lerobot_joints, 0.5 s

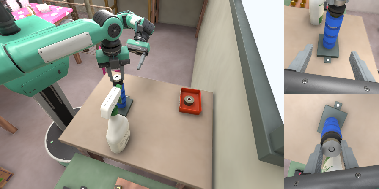R joints 117 -2 -95 72 -62 93 -67, 548 139 204, 0 0 -100, 63 77 0, 34. L joints 63 78 -48 116 -50 59 -44, 512 267 167, 23 -84 -50, -97 -26 0, 71. Torso joints 592. Base. Camera 902 -154 614, -40 52 -76, 79 61 0
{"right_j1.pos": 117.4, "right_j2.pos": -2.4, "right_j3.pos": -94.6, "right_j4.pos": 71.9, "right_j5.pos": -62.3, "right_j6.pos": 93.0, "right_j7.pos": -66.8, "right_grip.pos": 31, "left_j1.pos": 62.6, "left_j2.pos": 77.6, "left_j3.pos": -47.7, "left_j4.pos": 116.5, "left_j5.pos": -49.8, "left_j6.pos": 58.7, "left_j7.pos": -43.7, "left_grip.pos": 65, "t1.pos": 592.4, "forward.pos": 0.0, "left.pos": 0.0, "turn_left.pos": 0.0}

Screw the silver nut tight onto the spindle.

{"right_j1.pos": 123.1, "right_j2.pos": -3.6, "right_j3.pos": -103.0, "right_j4.pos": 71.7, "right_j5.pos": -54.2, "right_j6.pos": 87.6, "right_j7.pos": -8.1, "right_grip.pos": 0, "left_j1.pos": 62.5, "left_j2.pos": 77.6, "left_j3.pos": -47.7, "left_j4.pos": 116.4, "left_j5.pos": -49.8, "left_j6.pos": 58.7, "left_j7.pos": -43.9, "left_grip.pos": 65, "t1.pos": 592.5, "forward.pos": 0.0, "left.pos": -0.1, "turn_left.pos": 0.0}
